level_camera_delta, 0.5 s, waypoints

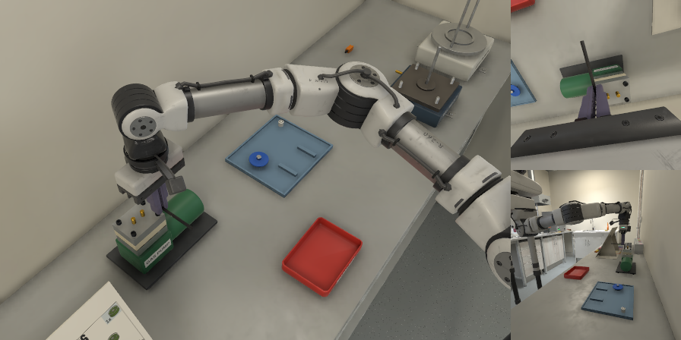R -157 696 524, 2 100 0, -61 1 -79, 4. Base. Camera 866, 2 75 66, 100 -3 0

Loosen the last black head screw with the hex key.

R502497509499412501496 B500500500
